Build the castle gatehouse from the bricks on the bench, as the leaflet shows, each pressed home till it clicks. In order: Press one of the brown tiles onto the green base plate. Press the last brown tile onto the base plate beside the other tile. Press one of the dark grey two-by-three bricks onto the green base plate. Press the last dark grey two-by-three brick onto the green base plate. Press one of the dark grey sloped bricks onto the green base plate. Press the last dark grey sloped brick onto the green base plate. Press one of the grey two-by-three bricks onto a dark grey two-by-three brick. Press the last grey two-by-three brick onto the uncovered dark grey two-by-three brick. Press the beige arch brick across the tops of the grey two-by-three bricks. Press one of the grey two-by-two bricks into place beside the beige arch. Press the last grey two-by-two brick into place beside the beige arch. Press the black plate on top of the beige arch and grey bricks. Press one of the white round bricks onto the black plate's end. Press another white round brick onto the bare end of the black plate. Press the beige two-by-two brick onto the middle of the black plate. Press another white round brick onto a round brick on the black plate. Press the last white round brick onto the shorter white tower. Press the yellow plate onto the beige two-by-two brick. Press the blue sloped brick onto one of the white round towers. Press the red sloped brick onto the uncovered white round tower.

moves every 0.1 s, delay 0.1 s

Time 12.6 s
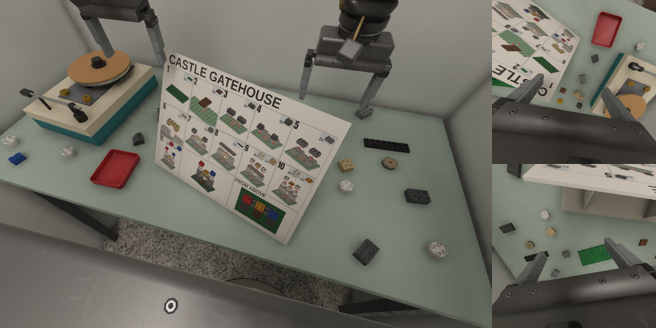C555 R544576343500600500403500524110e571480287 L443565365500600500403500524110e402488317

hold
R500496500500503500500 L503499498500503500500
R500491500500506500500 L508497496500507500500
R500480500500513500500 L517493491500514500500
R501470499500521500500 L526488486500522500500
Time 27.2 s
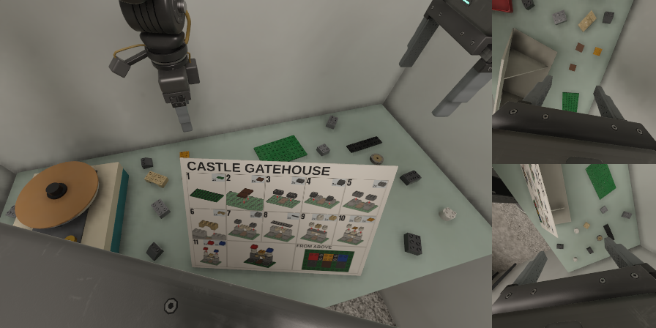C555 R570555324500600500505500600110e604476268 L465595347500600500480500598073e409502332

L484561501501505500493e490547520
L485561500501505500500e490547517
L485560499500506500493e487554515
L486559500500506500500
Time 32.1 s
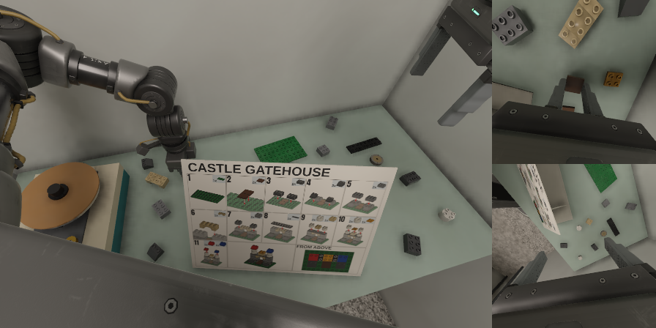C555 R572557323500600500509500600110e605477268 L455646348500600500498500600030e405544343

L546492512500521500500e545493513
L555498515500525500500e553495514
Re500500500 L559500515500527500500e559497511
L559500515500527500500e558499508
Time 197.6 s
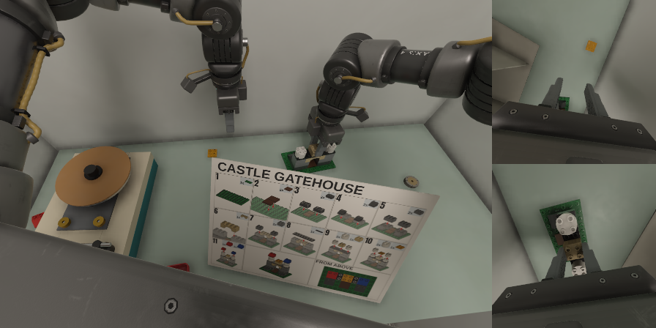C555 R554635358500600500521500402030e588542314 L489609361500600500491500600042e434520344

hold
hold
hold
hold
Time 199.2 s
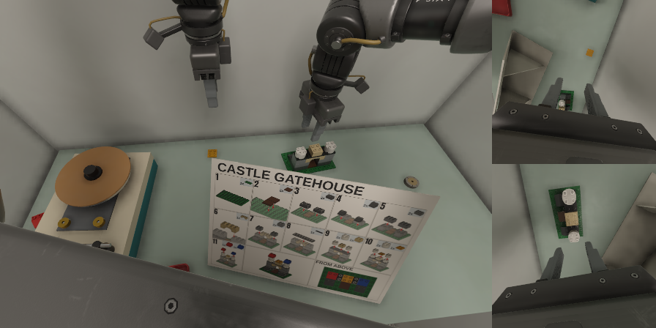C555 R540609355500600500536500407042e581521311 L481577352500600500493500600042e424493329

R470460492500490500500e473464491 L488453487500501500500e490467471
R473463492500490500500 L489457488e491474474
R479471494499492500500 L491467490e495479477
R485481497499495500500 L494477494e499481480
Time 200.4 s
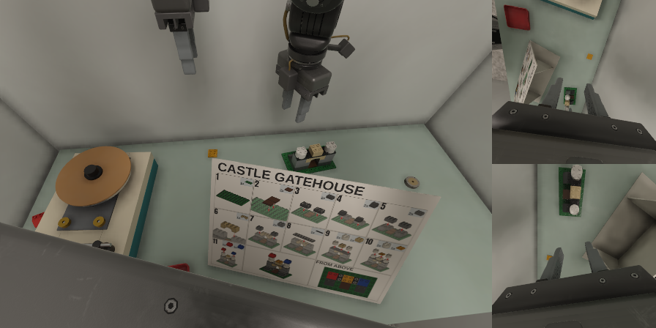C555 R528592352500600500549500413042e569508308 L475557347500600500494500600042e419479316

B497500543
R497499500 L496500499 B496500555
R496499500 B495500564
B495500571
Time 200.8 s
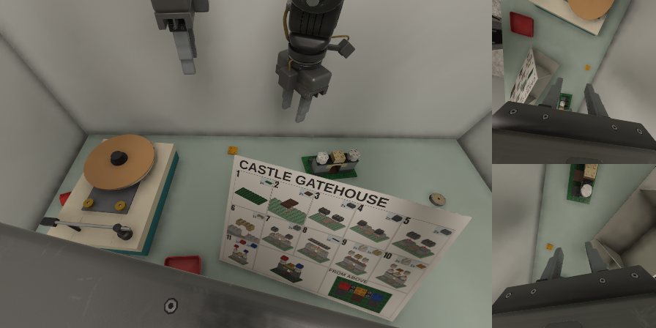C555 R528592352500600500549500413042e569508307 L475557347500600500494500600042e419479315

B495500573
B495500573
B495500572
B495500566
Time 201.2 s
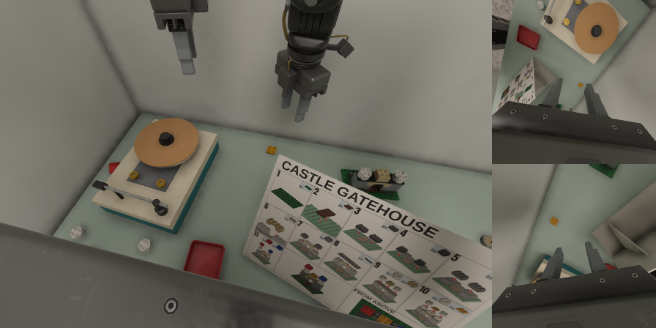C555 R527592352500600500549500413042e569508308 L475557347500600500494500600042e419479315

B496500557
B497500545
B498500532
R503500500 B498500516
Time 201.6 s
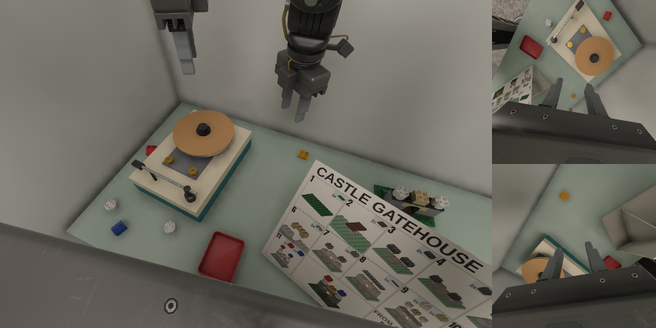C555 R528592352500600500549499413042e570508308 L475557347500600500494500600042e420479316

L503500500 B497500508
R503500499 L503499500 B492500513
B485500528
R497499498 B476499544
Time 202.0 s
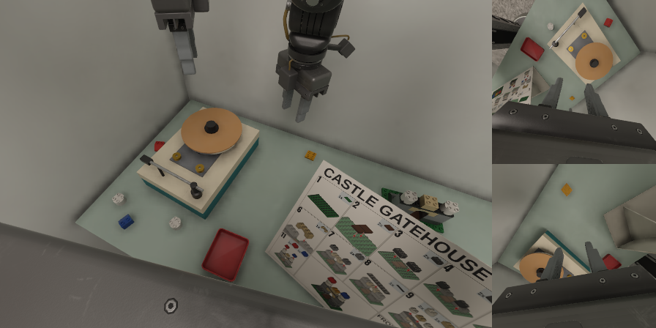C555 R528593351500600499549500413042e568508306 L475557346499600500494500600042e419479314

L494499496 B470498557
B465498566
B461497571
L502499499 B459497573
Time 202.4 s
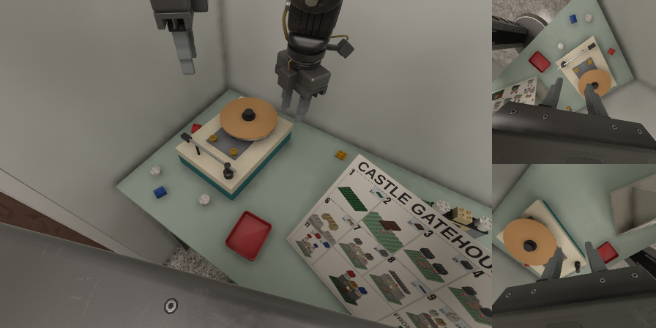C555 R528592352500600499549499413042e570508307 L475557347500600500494500600042e420479315

B460497571
B463498566
R500500500 B467498559
B473498549
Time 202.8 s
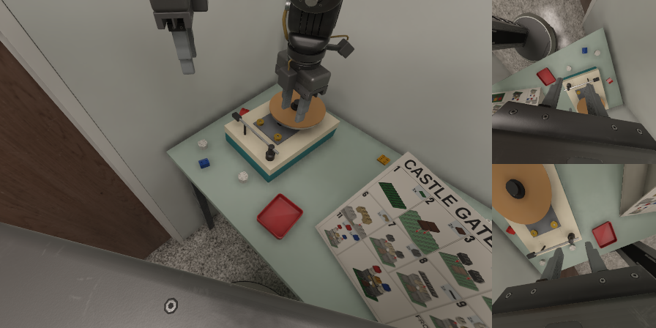C555 R528592352500600500549500413042e570508308 L475557347500600500494500600042e420479316

R502501501 B480499536
L503501502 B489499520
R504501501 L504501502
L505501503
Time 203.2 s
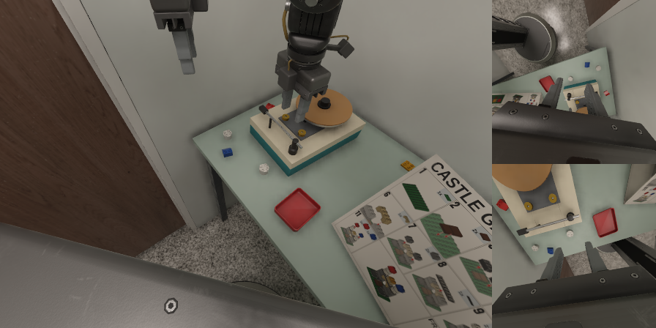C555 R528592352500600500549500413042e570508308 L475557347500600500494500600042e420479317

hold
R500500500
hold
hold
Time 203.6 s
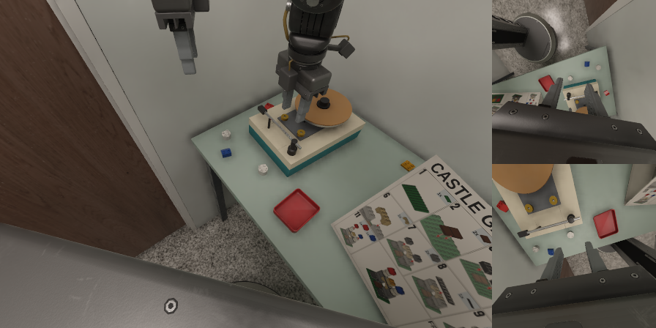C555 R528592352500600500549500413042e570508308 L475557347500600500494500600042e420479316

hold
hold
hold
hold
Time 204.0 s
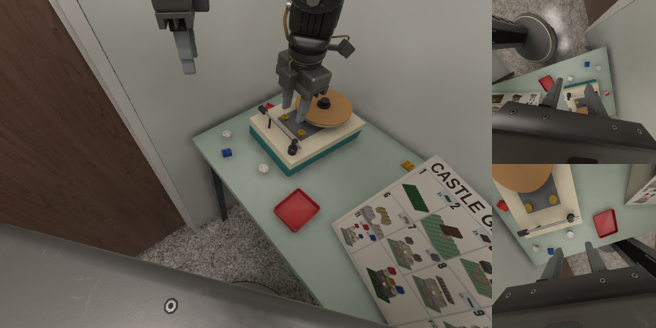C555 R528592352500600500549500413042e569508307 L475557347500600500494500600042e420479315

hold
R498503498500495500500 L494500500500498500500
R497507497500488500503 L486500501500497500500
R495513494500477500500 L474500503500494500500
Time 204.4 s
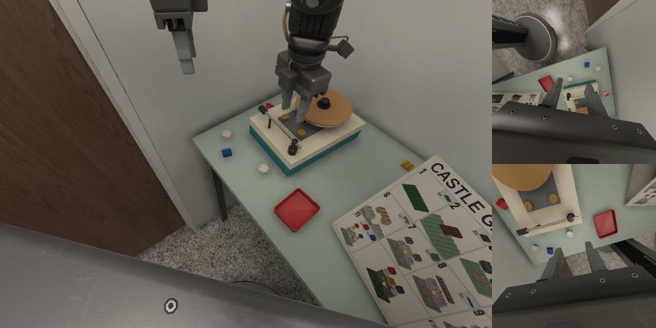C555 R527594351500600500555500416043e569508308 L473557347500600500492500600042e418479316

R492518491500469500505 L463500503500491500500
R490521489500463500500 L455500503500489500500
R489522488500460500500 L452500503500488500500e464505488
R490523489500459500500 L453499503500488500500e466505487
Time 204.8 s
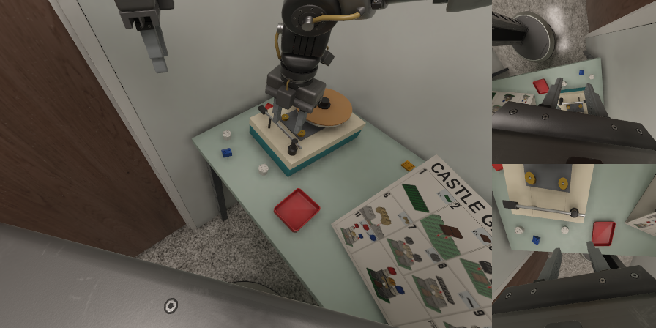C555 R524601347500600500587500450048e568510309 L457557349500600500478500598042e405482313

R490524488500459500505 L457500503500489500500e470505488
R490524488500459501500 L467500503500492500500
R490523489500459501500 L478500502500495501500
R491524489500459500500 L489500501
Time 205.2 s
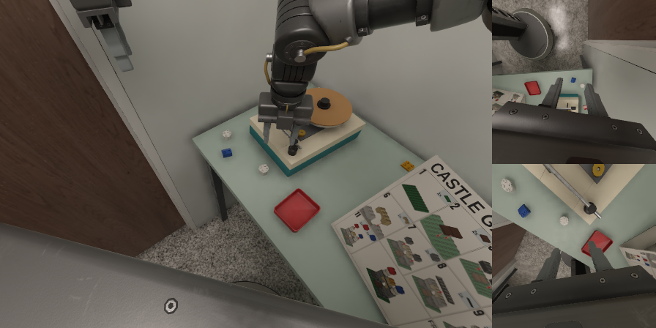C555 R520611343500600500600500504053e565512310 L444557350501600500467500594042e396484309

R491523491500459500500e486504501 L497500500500499501500
R493524496500459500500e488510503
R494524502501459500503e494520507
R496525507500459500500e498526509
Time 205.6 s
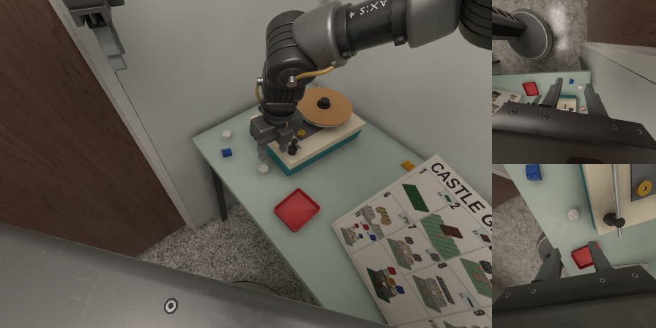C555 R517620341500600500583500556053e561516311 L442557350500600500466500594042e395484309

R497525511500459500500e498529509
R498525512500458500500e497529508
R498525512500458500500e497529507
R498524512500459500500e496528506
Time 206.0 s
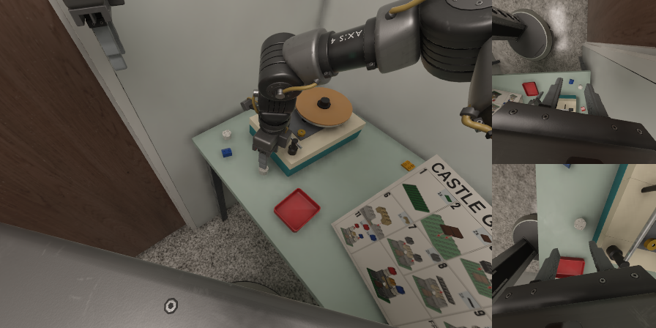C555 R516630346500600500540500591056e559528314 L442557350500600500466500594042e395484309

R498525512500459500500e495528505
R497525512500460500500e493528504
R498525512500462500500e493529503
R498523510501469500500e497528503
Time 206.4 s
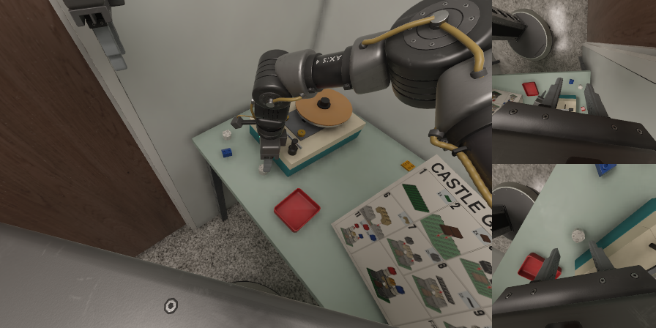C555 R515639350500600500488500599056e556539316 L442557350500600500466500594042e395484309

R499521507501478500500e496525501
R500516503500488500500e497517501
R500511501
R500505500
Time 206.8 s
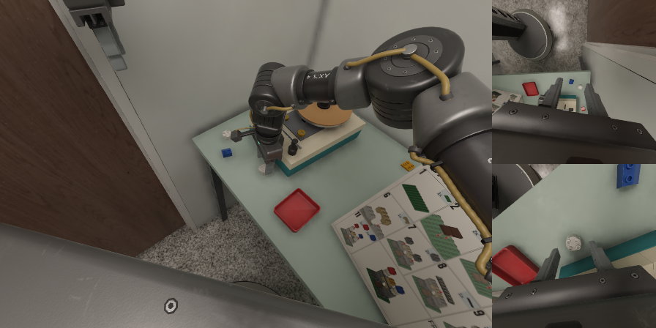C555 R515647352500600500468500595056e555547317 L442557350500600500466500594042e395484309

hold
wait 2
R500502500
R499506499
R499511499e499512500
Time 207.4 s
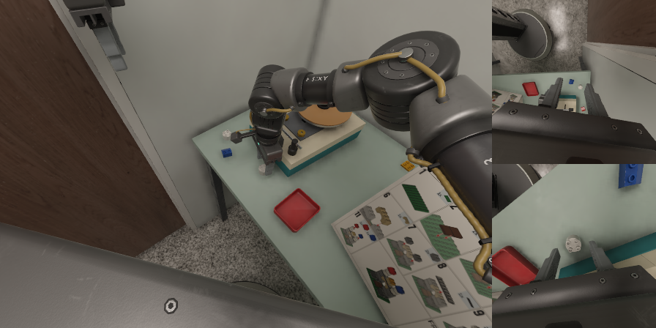C555 R515648352500600500468500595056e555548317 L442557350500600500466500594042e395484309

R499514499e501518499
R500513500
R500510500
R500505500
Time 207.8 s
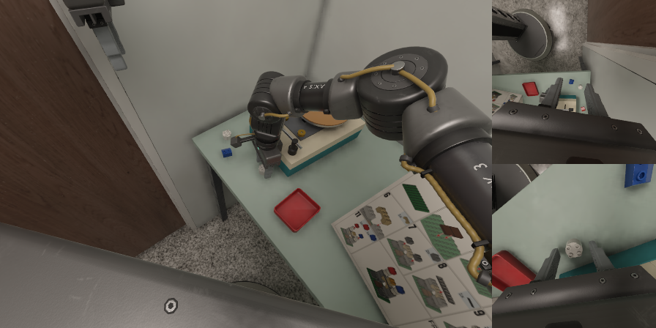C555 R514652352500600500468500595056e555553317 L442557350500600500466500594042e395484309

hold
hold
hold
R500500500500500500460
R500500500500500500460
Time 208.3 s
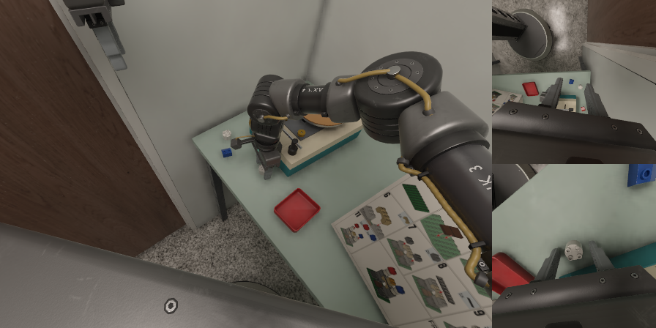C555 R514653352500600500468500595056e554553317 L442557350500600500466500594042e395484309

R500500500500500500460
R500499500500500500460
R500499500500500500464
hold
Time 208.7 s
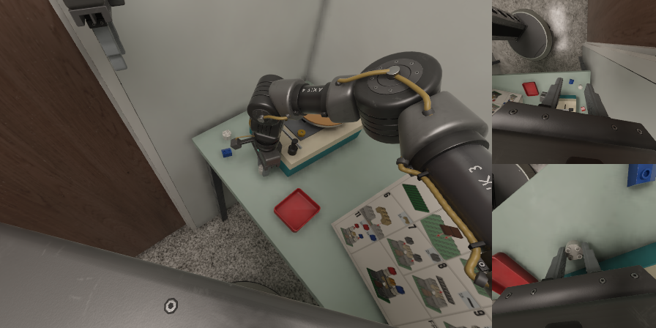C555 R514653352500600500468500595030e554553317 L442557350500600500466500594042e395484309

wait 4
R501495499
R501488499
R502476498500501500500
R504468494500502500500
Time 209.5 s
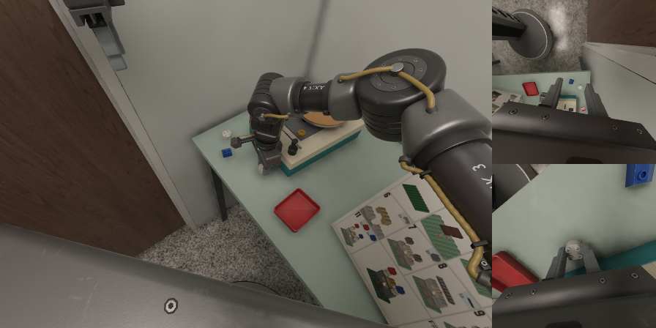C555 R514650352500600500468500595030e556550317 L442557350500600500466500594042e395484309

R511463485500504500500
R518464474500506500500
R526466465500509500500
R531470462499510500500
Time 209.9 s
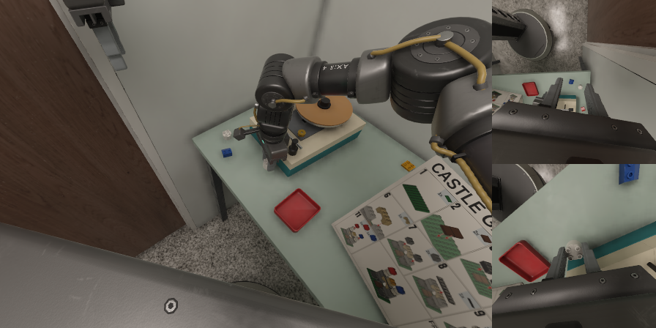C555 R519636345500600501474499597030e569539316 L442557350500600500466500594042e395484309

R539475465499511500500
R545481472499511500500
R551487484499511500500
R556492496499511500500
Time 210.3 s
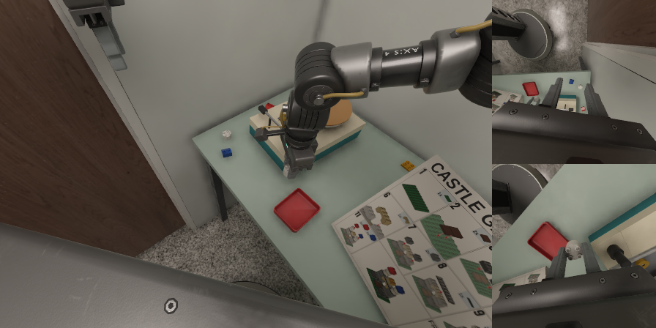C555 R534627333500600501488499599030e589533312 L442557350500600500466500594042e395484309

R559495508499511500500
R560496516500511500500
R559495520500511500500
R558495520500511500500
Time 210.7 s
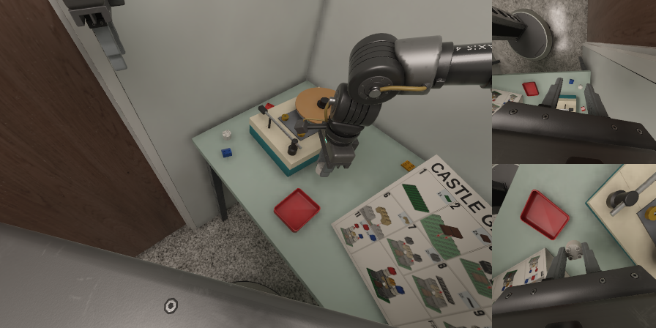C555 R557625336500600500503500600030e606532305 L442557350500600500466500594042e395484309

R558495519500511499500
R559496517500511499500
R559497512500510500500
R560498508500510500500
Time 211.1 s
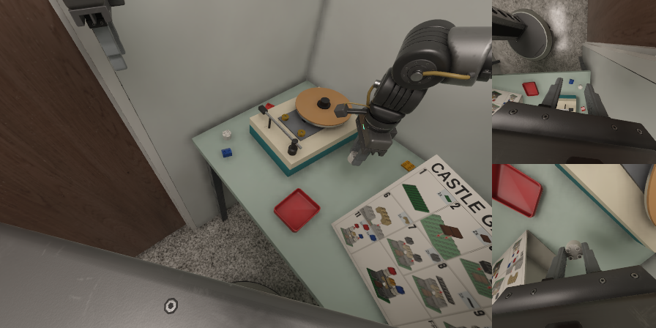C555 R580623343500600500518500598030e618532298 L442557350500600500466500594042e395484309

R561498503500511500500e526496479
R561498499500511499500
R558498490500511499500
R553499481500511499500
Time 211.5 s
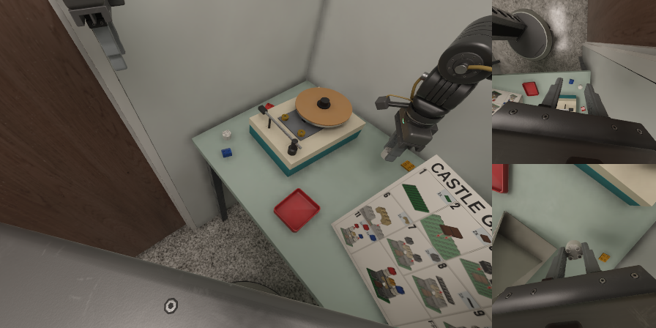C555 R603622343500600500532500595030e627531289 L442557350500600500466500594042e395484309

R548500469501511500500
R544501460500511500500
R541501454500511500500
R540501453500511500500
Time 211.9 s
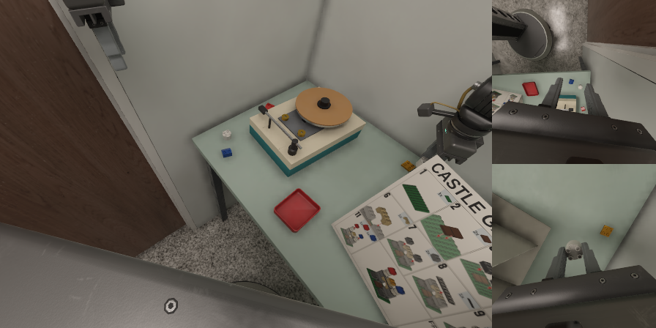C555 R622622330500600500546500589030e641532273 L442557350500600500466500594042e395484309

R539502453500511500500
R540502453499511500500
R540502452499511500500
R540501453500510500500
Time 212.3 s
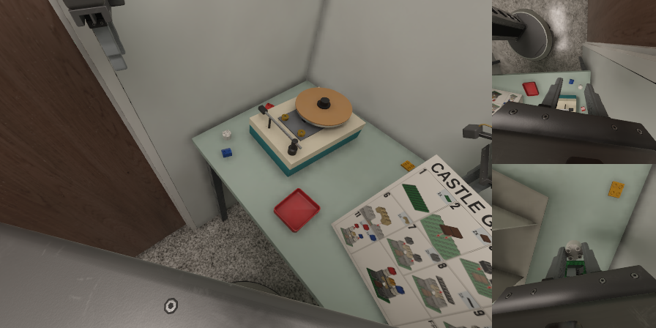C555 R637623312500600500559500581030e651535253 L442557350500600500466500594042e395484309

R539501453500510500500e516507448
R538502455500510500500e512507451
R532505461499509499500
R525507470499507499500
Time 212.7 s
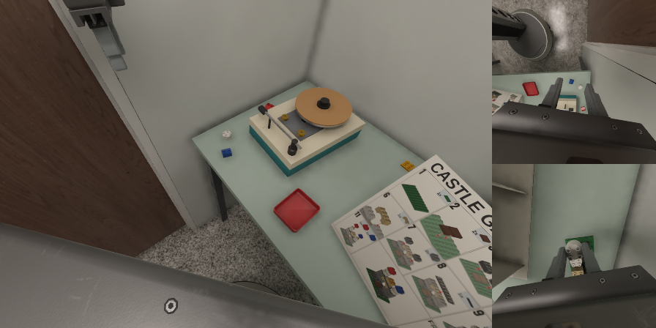C555 R652624294499600500569500572030e656538234 L442557350500600500466500594042e395484309

R515508483500504500500
R507507493500502500500
R502504498
hold
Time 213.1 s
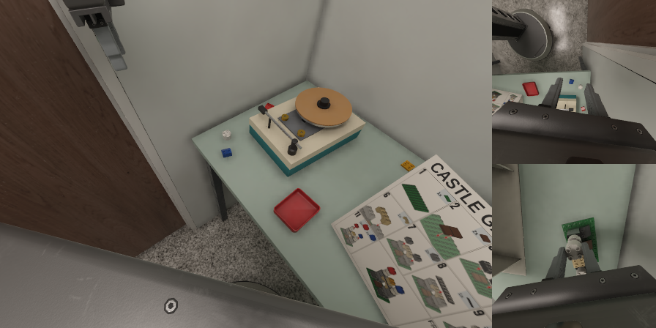C555 R657627287500600500573500568030e657541230 L442557350500600500466500594042e395484309

hold
hold
R500501500
R500502500
R500504500
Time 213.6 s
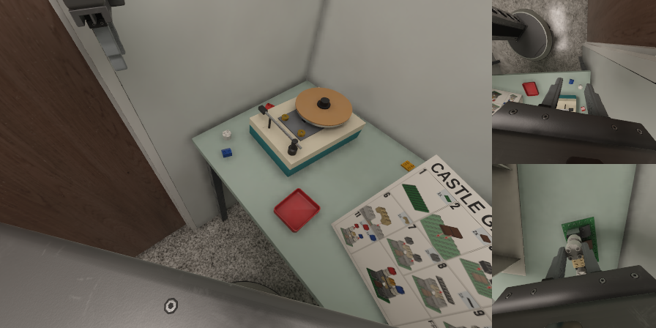C555 R658627287500600500573500568030e657541230 L442557350500600500466500594042e395484309

R501505499
R501505499
R500505499
R500504500
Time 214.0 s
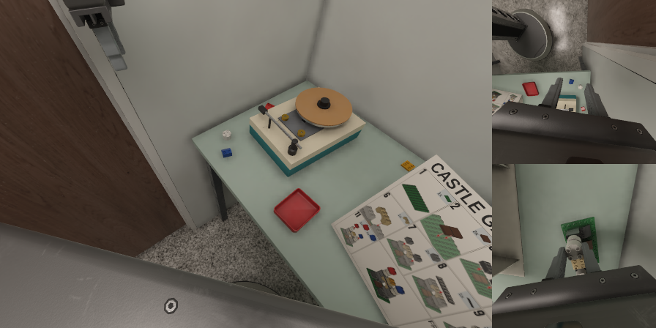C555 R658629287500600500573500568030e657541230 L442557350500600500466500594042e395484309

hold
R500501500
R499501500
hold
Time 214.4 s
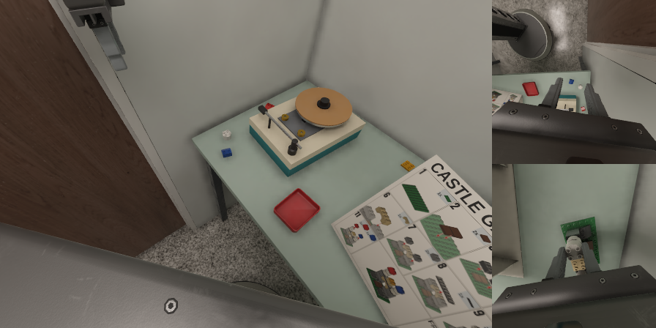C555 R658630287500600500573500568030e657542230 L442557350500600500466500594042e395484309

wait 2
R500503500
R500505500
R500507500
R500509500
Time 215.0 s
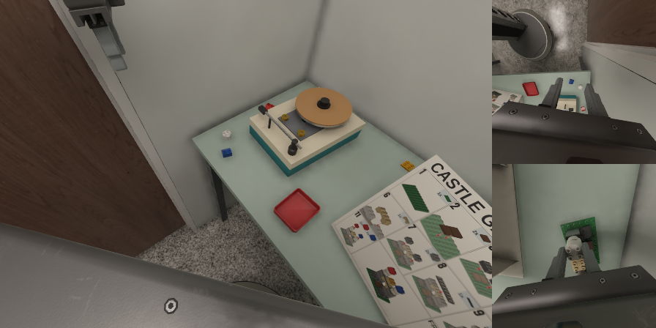C555 R658630287500600500573500568030e657542230 L442557350500600500466500594042e395484309

R500508500
hold
hold
R500504499
R500501499500500500513
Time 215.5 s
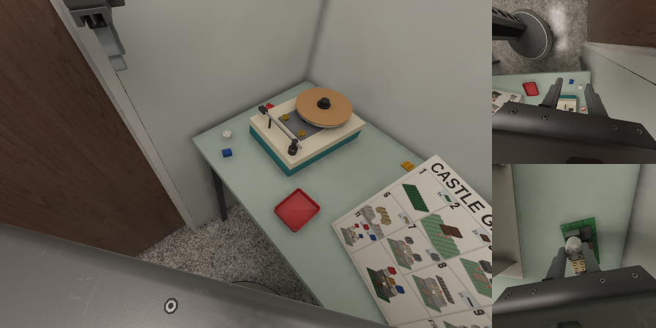C555 R658631287500600500573500568030e657542230 L442557350500600500466500594042e396484309

R500500499
hold
hold
hold
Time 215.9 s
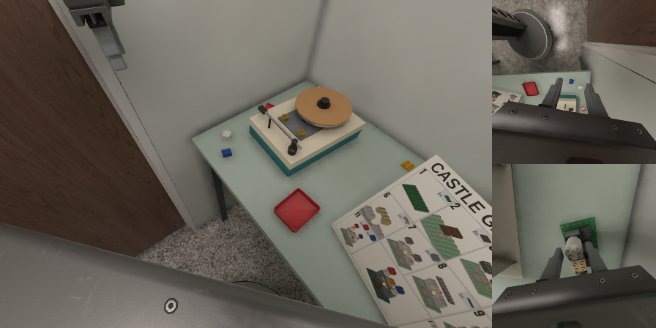C555 R658631287500600500573500569043e657542230 L442557350500600500466500594042e395484309

hold
hold
R500496500 L504506504
R500491500 L508514508500499500503
R500482501 L515527515500498500500
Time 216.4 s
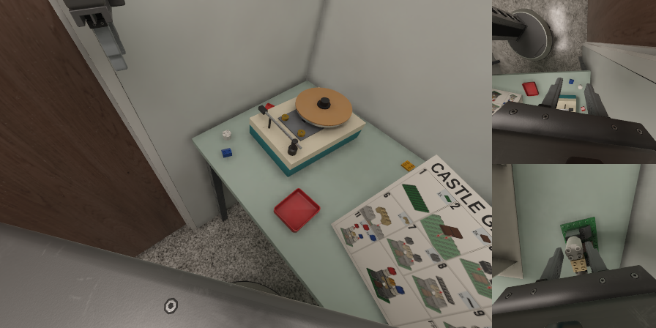C555 R658630287500600500573500568043e657542229 L443558351500600500466500594042e396485311

R500475501 L521537521500497499505
R500470501 L525544526500497499500
R500468500e499485498 L527547527500497500500e527522533
R500473500e498482499 L528549527501497500500e530523532
